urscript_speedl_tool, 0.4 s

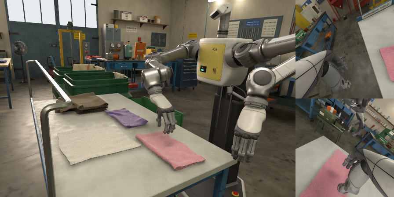R 90 343 794, 1 100 0, 52 0 -85, 57, tips 13 14 134, 25 87 135, 7 87 136, -11 88 131. L 308 315 554, 9 98 15, 53 -17 83, 31, tips 15 -27 134, 25 -74 136, 7 -75 136, -11 -75 132. Base. Camera 1236, 1 26 96, 100 -4 0

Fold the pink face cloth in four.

speedl(in_tool([-0.003, 0.083, 0.051, -0.03, 0.00, -0.05]), a=5) # right
rq_move(114) # right
set_thumb([0.000, 0.000, 0.000]) # right
set_index([0.000, 0.000, 0.000]) # right
set_middle([0.000, 0.000, 0.000]) # right
set_ring([0.000, 0.000, 0.000]) # right
speedl(in_tool([0.000, 0.000, 0.000, 0.00, 0.00, 0.00]), a=5) # left
rq_move(179) # left
set_thumb([0.000, 0.000, 0.000]) # left
set_index([0.000, 0.000, 0.000]) # left
set_middle([0.000, 0.000, 0.000]) # left
set_ring([0.000, 0.000, 0.000]) # left
set_base([0.000, 0.000, 0.000])
